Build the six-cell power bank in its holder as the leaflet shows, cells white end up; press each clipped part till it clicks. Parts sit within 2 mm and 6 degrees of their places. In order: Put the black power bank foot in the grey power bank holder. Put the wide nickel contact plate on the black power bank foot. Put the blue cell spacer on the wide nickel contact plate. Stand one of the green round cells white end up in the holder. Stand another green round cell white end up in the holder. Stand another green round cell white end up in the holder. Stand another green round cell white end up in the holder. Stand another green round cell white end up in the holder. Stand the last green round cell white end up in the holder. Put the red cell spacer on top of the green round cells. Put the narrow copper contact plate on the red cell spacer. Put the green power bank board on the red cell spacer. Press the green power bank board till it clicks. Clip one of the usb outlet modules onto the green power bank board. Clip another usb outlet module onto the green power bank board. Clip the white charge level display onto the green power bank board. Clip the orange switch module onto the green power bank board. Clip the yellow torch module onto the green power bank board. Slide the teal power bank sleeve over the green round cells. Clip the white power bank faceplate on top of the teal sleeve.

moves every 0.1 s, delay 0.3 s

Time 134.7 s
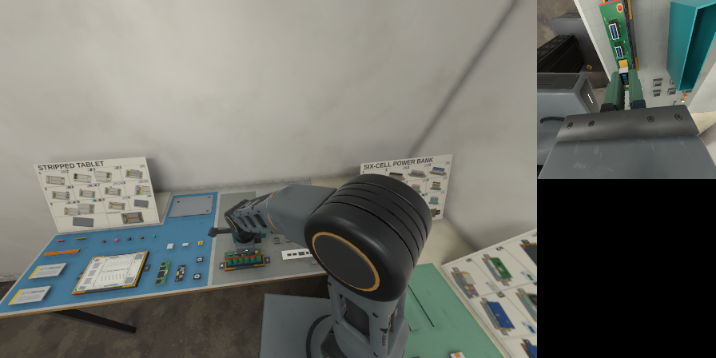C543 R484652319499600500487500599011e528545275

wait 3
R500504500
R500508500
R500509500
R500507500
R501506500
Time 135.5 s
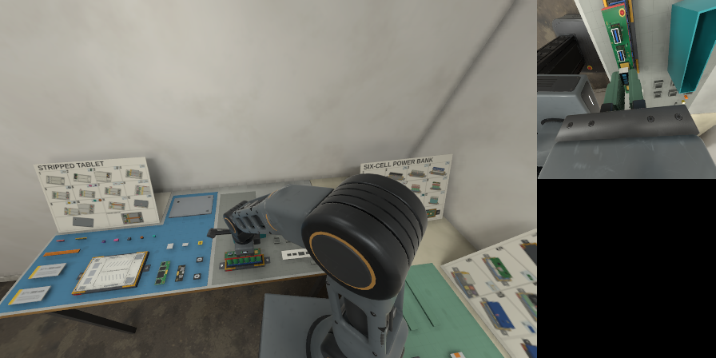C543 R484654319499600500487500599011e527546276

R501506500
R501508500
R501510500500500500500
hold
hold
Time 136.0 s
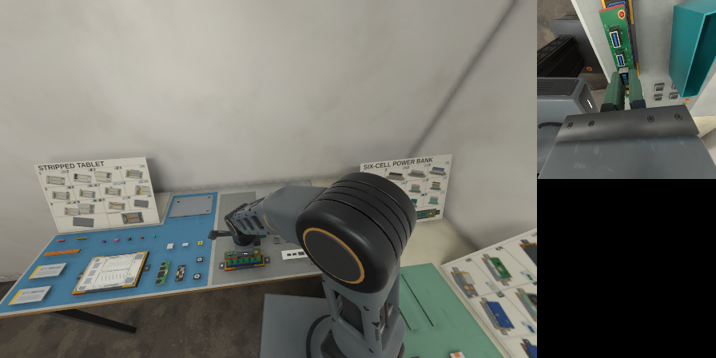C543 R484656319498600500487499599011e526546277

R500504500
R500500500
R500499500
hold
R500499500
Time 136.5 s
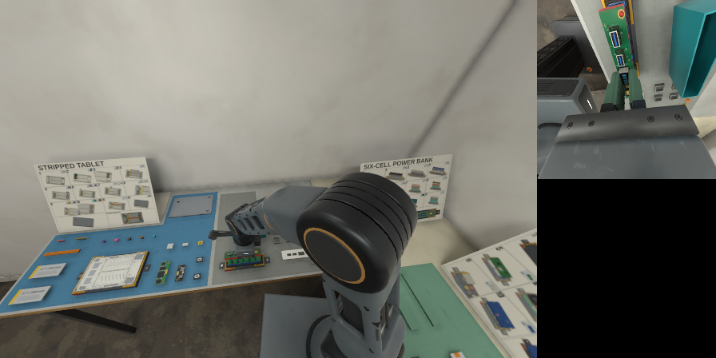C543 R484656319498600500487500599011e527546277

hold
R500499500500500500510
R500500500500500500509
hold
hold
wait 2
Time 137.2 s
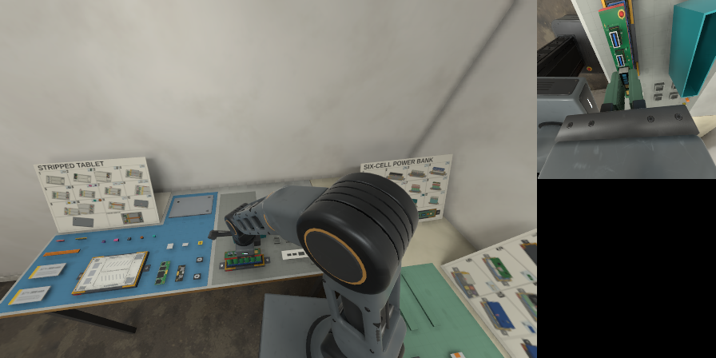C543 R484656319499600500487500599021e527546277

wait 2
R501494500
R502489501500499500494
R506489508500494500500
R512492516500487500500
R521497526500479500500
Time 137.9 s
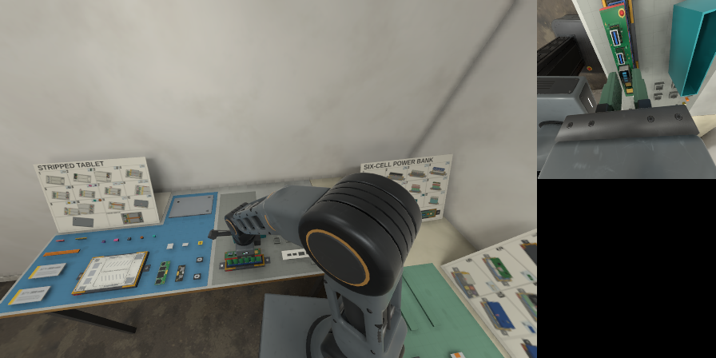C543 R485653319498600500486499599020e528546275

R528500533500472500500
R532504538501468499500
R533507540501465499500
R534509540501465500500
R534511541500465500500
